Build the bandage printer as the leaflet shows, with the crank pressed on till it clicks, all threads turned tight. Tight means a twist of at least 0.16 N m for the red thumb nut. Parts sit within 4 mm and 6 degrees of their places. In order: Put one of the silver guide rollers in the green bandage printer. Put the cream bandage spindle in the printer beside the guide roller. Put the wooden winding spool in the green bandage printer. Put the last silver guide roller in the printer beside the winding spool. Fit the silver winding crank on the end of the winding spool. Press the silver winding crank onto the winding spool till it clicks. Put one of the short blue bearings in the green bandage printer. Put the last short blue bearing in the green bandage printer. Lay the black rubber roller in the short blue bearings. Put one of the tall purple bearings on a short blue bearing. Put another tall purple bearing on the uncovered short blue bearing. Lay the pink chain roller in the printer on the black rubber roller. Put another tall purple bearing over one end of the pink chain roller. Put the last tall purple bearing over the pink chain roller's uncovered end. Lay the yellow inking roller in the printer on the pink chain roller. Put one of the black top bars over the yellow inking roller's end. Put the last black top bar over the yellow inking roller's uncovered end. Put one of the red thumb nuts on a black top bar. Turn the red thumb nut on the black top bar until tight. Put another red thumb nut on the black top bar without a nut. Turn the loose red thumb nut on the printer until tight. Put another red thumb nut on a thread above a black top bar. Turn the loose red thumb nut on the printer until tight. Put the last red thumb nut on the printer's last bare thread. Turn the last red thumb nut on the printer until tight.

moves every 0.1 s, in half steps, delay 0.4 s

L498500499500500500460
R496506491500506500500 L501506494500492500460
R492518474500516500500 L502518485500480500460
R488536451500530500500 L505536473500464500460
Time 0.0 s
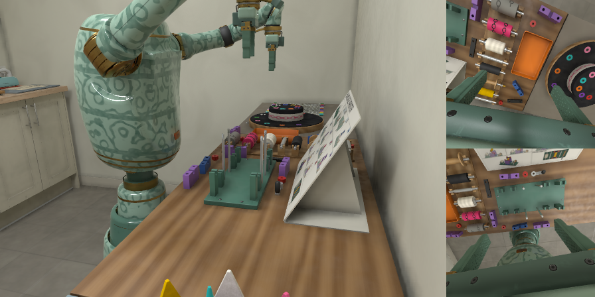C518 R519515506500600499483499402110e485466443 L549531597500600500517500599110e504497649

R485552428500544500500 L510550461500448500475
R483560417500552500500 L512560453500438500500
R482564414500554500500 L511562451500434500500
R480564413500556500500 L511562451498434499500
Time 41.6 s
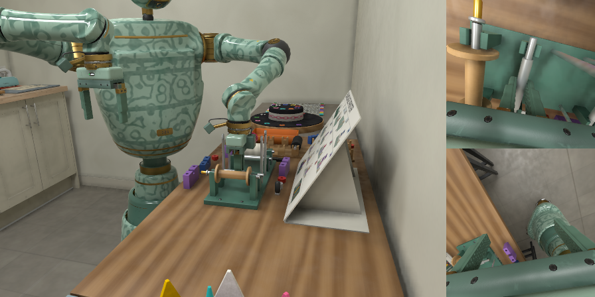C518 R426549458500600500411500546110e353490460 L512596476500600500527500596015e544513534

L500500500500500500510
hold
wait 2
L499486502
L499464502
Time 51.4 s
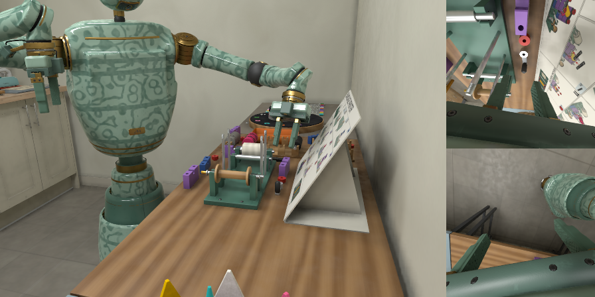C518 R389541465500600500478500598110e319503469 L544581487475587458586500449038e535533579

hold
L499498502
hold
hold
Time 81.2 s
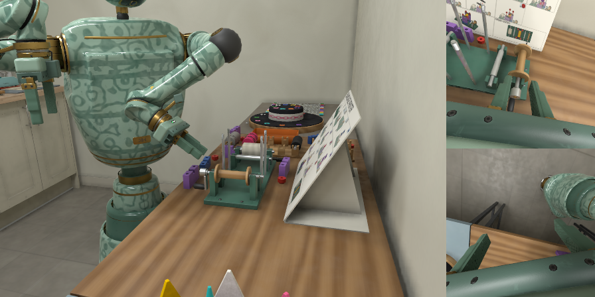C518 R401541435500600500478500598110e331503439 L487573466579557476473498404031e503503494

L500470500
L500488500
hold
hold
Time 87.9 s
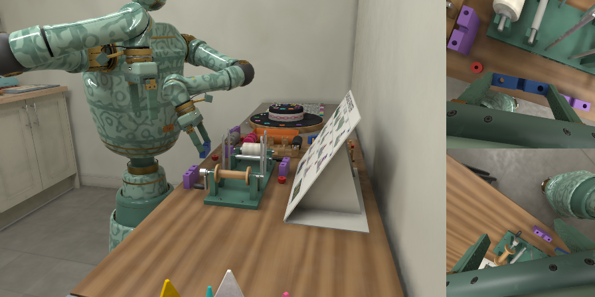C518 R450546460500600500445500583110e382506439 L485585523543590493483500401089e518531571

L547434438498508499500
L553450429498508499500
L553466429498510499500e485524486
L542492446
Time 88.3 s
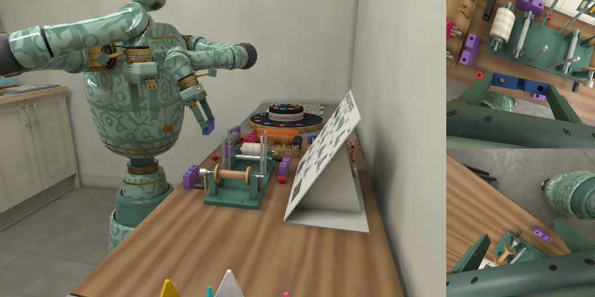C518 R450546460500600500445500583110e382506439 L490565516542590492481500402089e520516569

L527512467498504496500
L511514486
L502506497498502499500
hold
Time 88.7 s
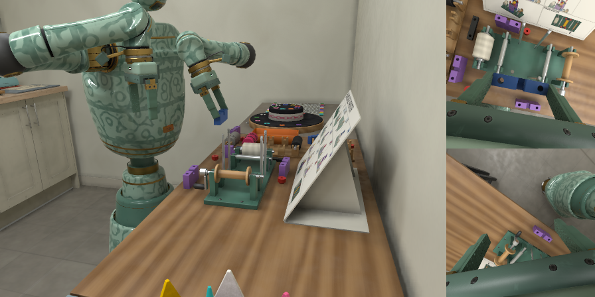C518 R450546459500600500445500583110e382506439 L500555502541591490474500403089e519515567

hold
L498510499
L498518499502500501500
L498520499
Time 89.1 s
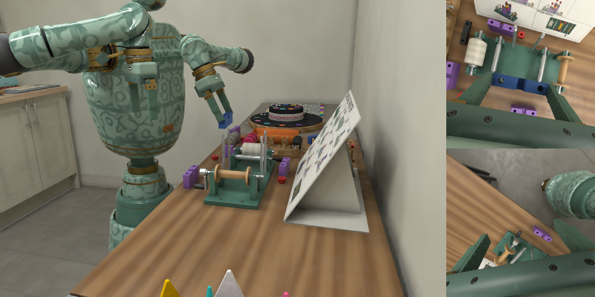C518 R450546460500600500445500583110e382506439 L503557499542590488473500404089e517520566

L500518500
L499518502
L499524502
L499540502
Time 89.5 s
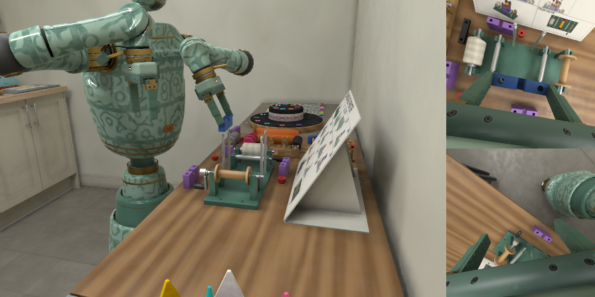C518 R450546460500600500445500583110e382506439 L503560499541590489473500404089e517521566

L500554500e489550507
L500560500
L499562502
L499562502
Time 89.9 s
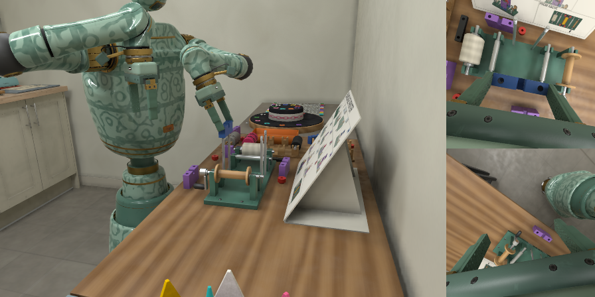C518 R450546460500600500445500583110e382506439 L503565499541590489473501404089e516525567

L499562502
L500562500
L500560500
L499554502
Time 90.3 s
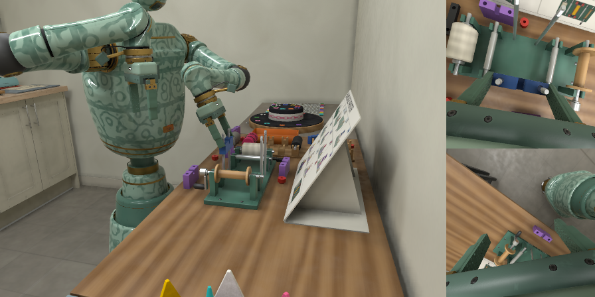C518 R450546460500600500445500583110e382506439 L503579499541590489473501404089e514535568

L499546502
L499534502
L499522502
L500510500
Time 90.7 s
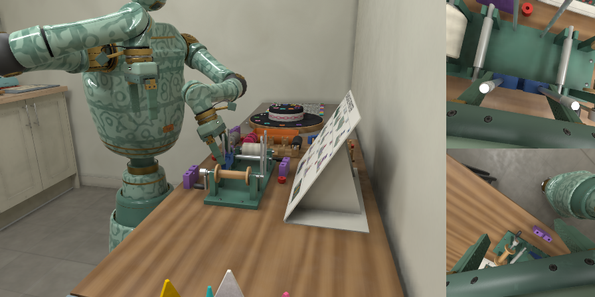C518 R450546460500600500445500583110e382506439 L503592499541590489473501404089e511543570

hold
hold
hold
L500502500500500500510
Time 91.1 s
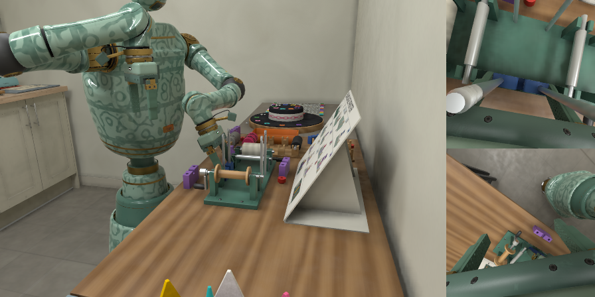C518 R450546460500600500445500583110e382506439 L503599499541590489472501404089e509547571

L500502500500500500508
hold
L499498502
L499486502
L499468502
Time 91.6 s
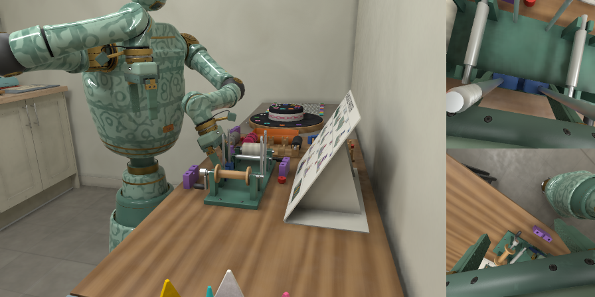C518 R450546460500600500445500583110e382506439 L503599499542590489473501404099e509547571

L500448500
L500430500
L499420502
L500418500
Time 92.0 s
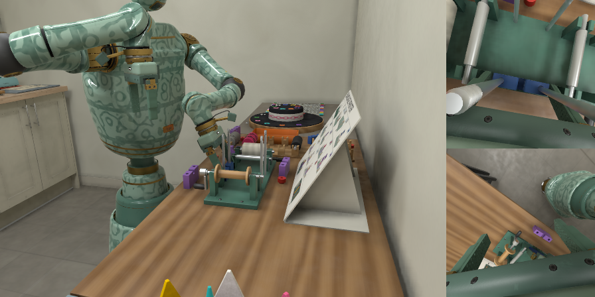C518 R450546460500600500445500583110e382506439 L503599499542590489472501404097e509547571

L502418501
L500418500
L499418502e512444488
L499418502
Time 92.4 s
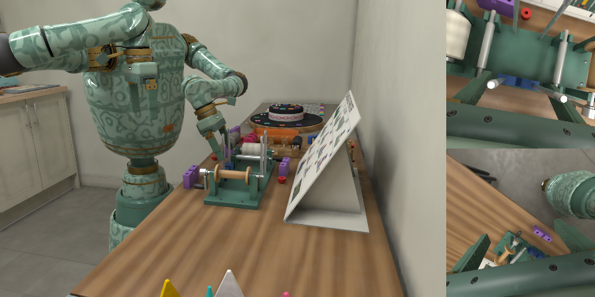C518 R450546460500600500445500583110e382506439 L503587499542590488472500404097e512540570

L499426502
L500438500e510432495
L500460500e507446497
L500482500
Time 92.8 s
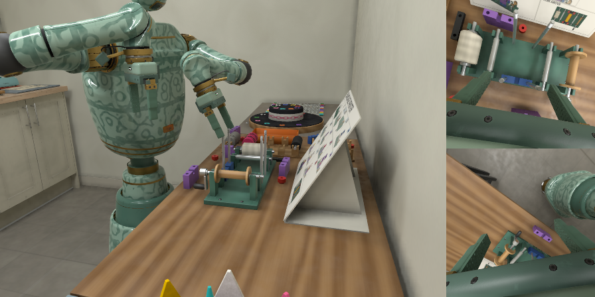C518 R450546460500600500445500583110e382506439 L503567499542590489473500404097e515529567

hold
hold
hold
B503500500
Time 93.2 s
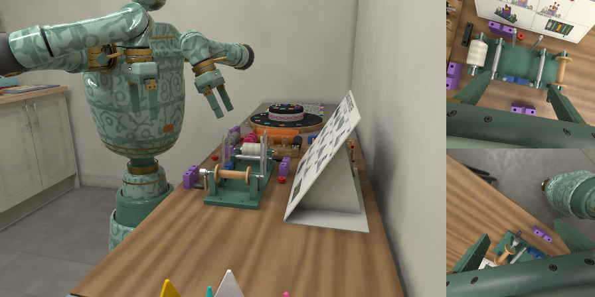C518 R450546460500600500445500583110e382506439 L503554499542590489473501404097e517515566

B507499500
B513497500
B518496500
B521496500
B523496500
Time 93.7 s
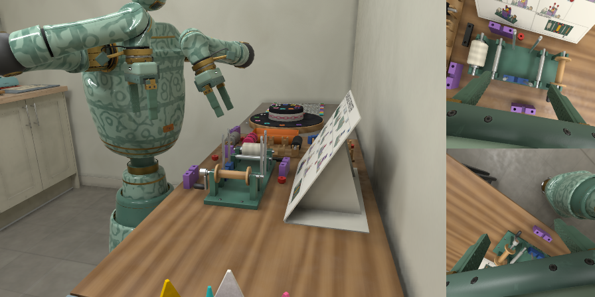C518 R450546459500600500445500583110e383506439 L503553498542590489473501404097e518515566

R499498502 B525496500
B525495500
B524495500
B522496500
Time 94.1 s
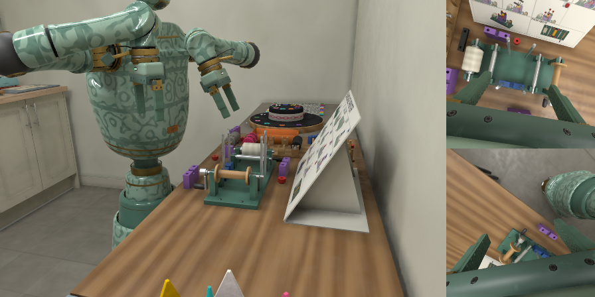C518 R455546454500600500445500583110e388506434 L508554493542590489473501404097e523515561

B519497499
B514498500
B509498500
hold
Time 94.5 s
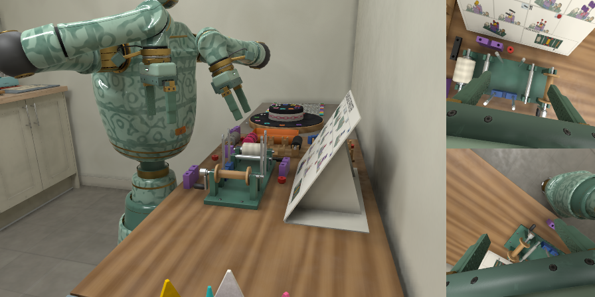C518 R464546447500600500445500583110e396506427 L517554486542590489473501404097e531515554

hold
hold
hold
hold
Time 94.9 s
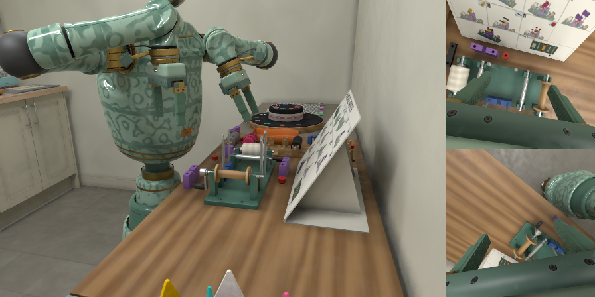C518 R469546443500600500445500583110e401506423 L522554482542590489473501404097e536515549

hold
hold
hold
hold
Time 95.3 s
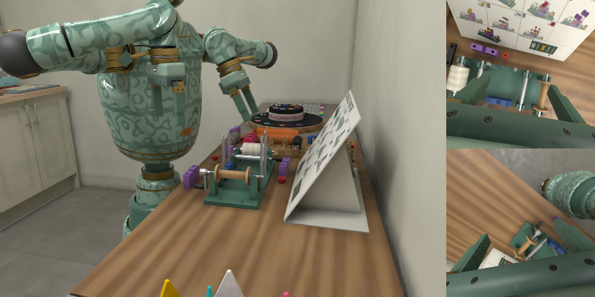C518 R468546443500600500445500583110e401506423 L521554482542590489473501404097e536515549

L511504516498490503505
L525510536495480509500
L542518558494466513500
L555526576492456516500
L561528584493450519500e552512583
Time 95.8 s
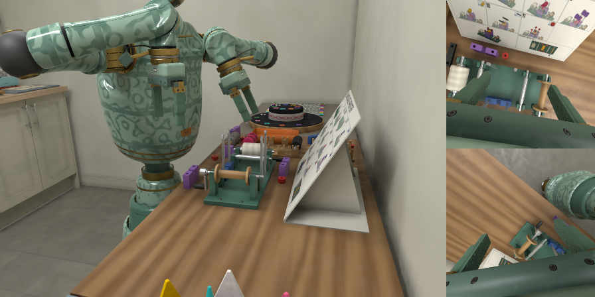C518 R468546443500600500445500583110e401506423 L521554482542590489473501404097e536515549

L563530588494446517500e547514588
L563528588495446516500e540510588
L563528588498446515500e533508588
L563528588501444514500e527506587
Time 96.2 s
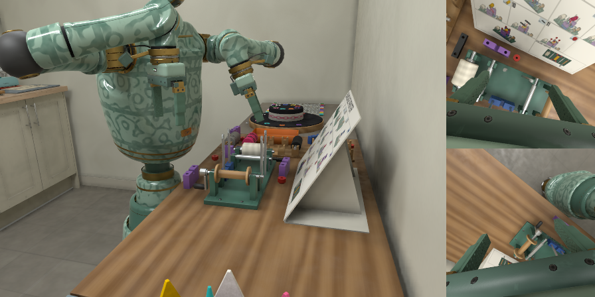C518 R468546443500600500445500583110e401506423 L528557491537593493491496400102e544515560

L563530588502444513500e521506585
L564528586503444511500e514506584
L563526588503446511500
L562528587504446509500
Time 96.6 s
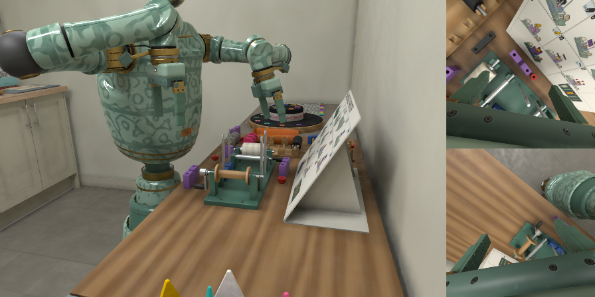C518 R468546443500600500445500583110e400506423 L543564512525597501535492407102e553518579

L562528587506444506500
L563528585507444507500
L564526586509446505500
L563526588511446505500
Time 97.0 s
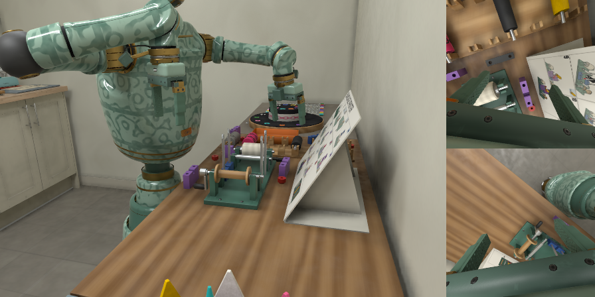C518 R468546443500600500445500583110e400506423 L557570531514599510571497429102e557519597

L563526588512446503500
L562526587513446501500
L562528587514446499500
L563528585517446499500
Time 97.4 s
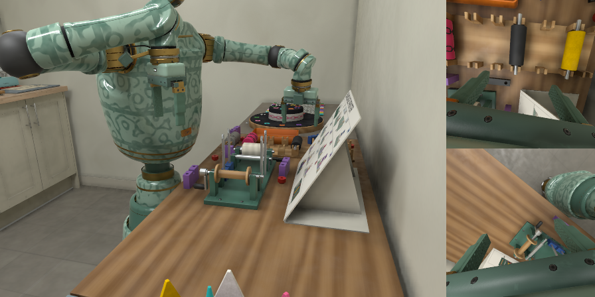C518 R468546443500600500445500583110e400506423 L570576549503598518593504464102e556519611

L563526585517446499500
L561524584518448497500
L559524580519452495500
L546520563516464496500
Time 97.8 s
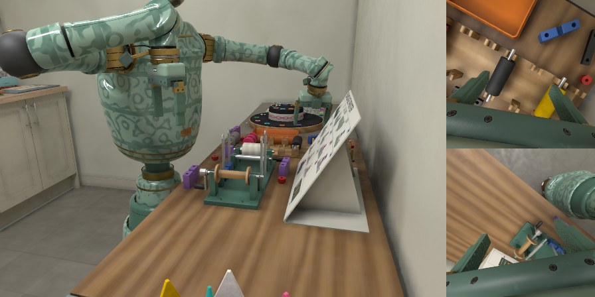C518 R468546443500600500445500583110e400506423 L582581566493597525600507499102e555519618

L532514543511476497500
L517506522507488497500
hold
hold
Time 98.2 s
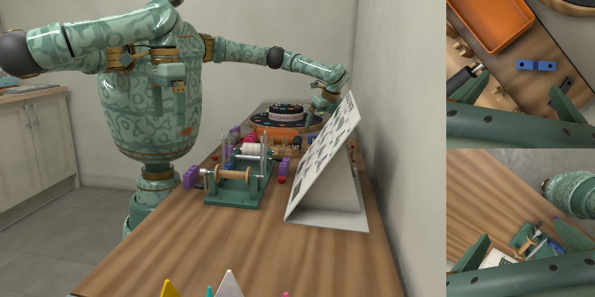C518 R468546443500600500445500583110e400506423 L597588587481592534590503543102e555521616

hold
L495514504
L489532510
L486542515
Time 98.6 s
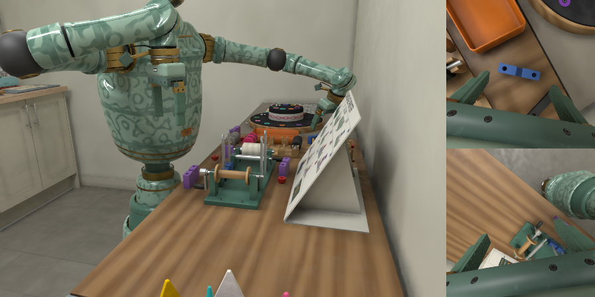C518 R468546443500600500445500583110e401506423 L601590593478591536584499554102e556522613

L487544518497500501500
L490538517
L493528512
L497514505
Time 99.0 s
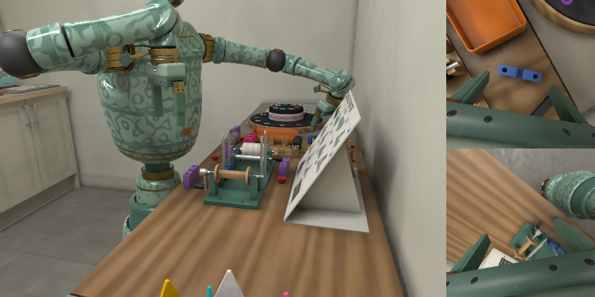C518 R468546443500600500445500583110e401506423 L600593594479591536584499553102e555524614

L497504501
hold
hold
L500498500500500500480
